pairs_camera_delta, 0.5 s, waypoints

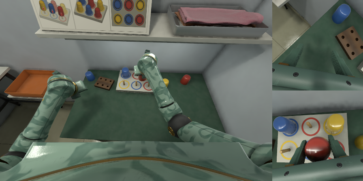R 41 -110 640, -5 4 100, 99 -10 5, 52. L -331 4 570, -24 9 97, 87 -42 25, 70. Base. Head 0 58. Camera 605, 0 -53 -85

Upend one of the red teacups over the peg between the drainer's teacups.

R: position x=-35 y=-65 z=+43 rotation rx=+0.1 ry=-1.4 rz=-2.1 grip=-5 | base forward=+0 left=+0 turn_left=+0.0
